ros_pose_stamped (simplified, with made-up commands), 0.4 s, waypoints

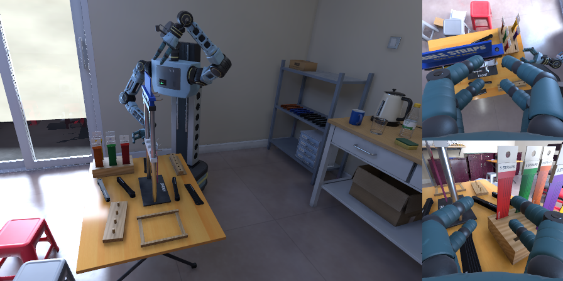R 392 -30 624, 93 35 -5, 35 -94 0, 47, tips 18 -32 131, 19 31 131, -19 32 131, -19 -31 131. L 488 221 1152, 33 -44 -84, -80 -60 0, 22, tips 19 19 131, 19 -19 131, -19 -20 131, -19 19 130. Base. Camera 1504 1033 1303, -82 -40 -40, -47 88 6
right_pose: {position: {x: 0.3918, y: -0.0296, z: 0.6238}, orientation: {x: -0.712, y: -0.129, z: -0.679, w: 0.124}}
right_gripper: {position: 0.0468}
right_thumb: {thumb_x: 0.0184, thumb_y: -0.0317, thumb_z: 0.1305}
right_index: {index_x: 0.0186, index_y: 0.0313, index_z: 0.1307}
right_middle: {middle_x: -0.0186, middle_y: 0.0315, middle_z: 0.1308}
right_ring: {ring_x: -0.0186, ring_y: -0.0314, ring_z: 0.1307}
left_pose: {position: {x: 0.4879, y: 0.2214, z: 1.1517}, orientation: {x: 0.858, y: -0.428, z: 0.255, w: 0.128}}
left_gripper: {position: 0.0225}
left_thumb: {thumb_x: 0.0186, thumb_y: 0.0194, thumb_z: 0.1306}
left_index: {index_x: 0.0186, index_y: -0.0193, index_z: 0.1307}
left_middle: {middle_x: -0.0186, middle_y: -0.0196, middle_z: 0.1307}
left_ring: {ring_x: -0.0186, ring_y: 0.0188, ring_z: 0.1305}
base: {forward: 0.0000, left: 0.0000, turn_left: 0.000}

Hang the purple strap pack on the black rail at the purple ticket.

right_pose: {position: {x: 0.3920, y: -0.0295, z: 0.6236}, orientation: {x: -0.712, y: -0.130, z: -0.679, w: 0.124}}
right_gripper: {position: 0.0472}
right_thumb: {thumb_x: 0.0189, thumb_y: -0.0315, thumb_z: 0.1305}
right_index: {index_x: 0.0186, index_y: 0.0316, index_z: 0.1308}
right_middle: {middle_x: -0.0186, middle_y: 0.0315, middle_z: 0.1309}
right_ring: {ring_x: -0.0186, ring_y: -0.0317, ring_z: 0.1307}
left_pose: {position: {x: 0.4880, y: 0.2217, z: 1.1516}, orientation: {x: 0.857, y: -0.428, z: 0.256, w: 0.129}}
left_gripper: {position: 0.0229}
left_thumb: {thumb_x: 0.0187, thumb_y: 0.0197, thumb_z: 0.1304}
left_index: {index_x: 0.0186, index_y: -0.0201, index_z: 0.1310}
left_middle: {middle_x: -0.0186, middle_y: -0.0195, middle_z: 0.1308}
left_ring: {ring_x: -0.0186, ring_y: 0.0188, ring_z: 0.1304}
base: {forward: 0.0115, left: -0.0484, turn_left: 0.036}
